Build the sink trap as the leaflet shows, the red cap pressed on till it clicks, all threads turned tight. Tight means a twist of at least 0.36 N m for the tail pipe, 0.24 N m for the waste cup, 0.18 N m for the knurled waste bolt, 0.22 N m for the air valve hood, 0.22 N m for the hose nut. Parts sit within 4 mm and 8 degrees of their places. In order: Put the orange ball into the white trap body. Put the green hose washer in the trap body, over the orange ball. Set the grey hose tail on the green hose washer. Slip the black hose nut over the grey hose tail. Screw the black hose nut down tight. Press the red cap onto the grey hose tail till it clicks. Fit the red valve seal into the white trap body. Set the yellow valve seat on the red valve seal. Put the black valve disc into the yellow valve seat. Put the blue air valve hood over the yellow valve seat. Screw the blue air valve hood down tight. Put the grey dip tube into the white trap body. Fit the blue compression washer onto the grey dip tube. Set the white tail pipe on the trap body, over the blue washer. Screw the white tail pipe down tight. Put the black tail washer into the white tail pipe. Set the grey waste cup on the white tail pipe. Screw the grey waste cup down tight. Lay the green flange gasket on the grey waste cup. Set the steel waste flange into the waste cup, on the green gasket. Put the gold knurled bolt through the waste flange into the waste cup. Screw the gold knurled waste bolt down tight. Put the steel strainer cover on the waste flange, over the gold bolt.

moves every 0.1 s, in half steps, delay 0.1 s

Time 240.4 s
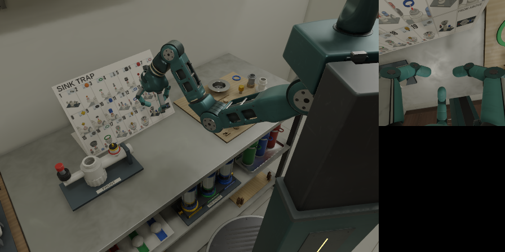C542 R467657452499600500600501492048t500468636i528516636m472516637e521649424

R589534555501520498500
R590536552501520498500
R592536548501520498500
R592536546500522500500
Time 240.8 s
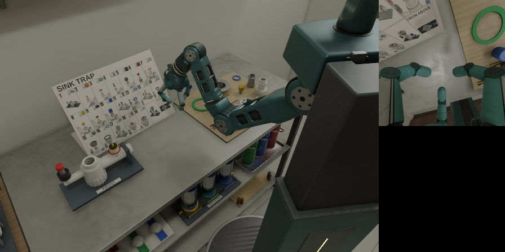C542 R486664464499600501597501477048t500468636i528516636m472516637e533657428

R593534544500522500500
R595536543501524498500
R595536538501524498500
R589534536501522498500
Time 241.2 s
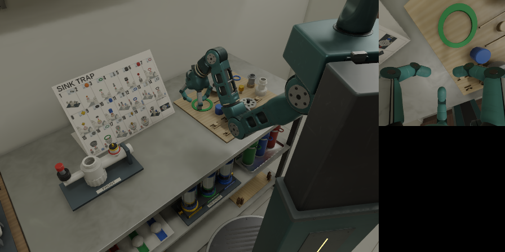C542 R506672473499600501592501461048t500468636i528516636m472516637e547663429

R580530533500522500500
R567524527500520500500
R554520520501516498500
R535518514501510498500
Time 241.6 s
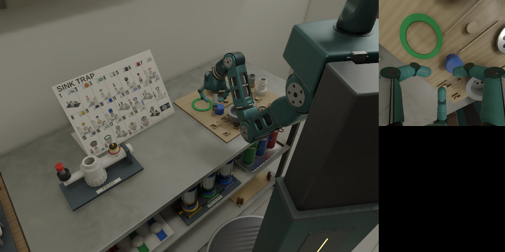C542 R524679480499600500584501447048t500468636i528516636m472516637e557668427

R521516507
R508508503500502500500
R502502501
hold
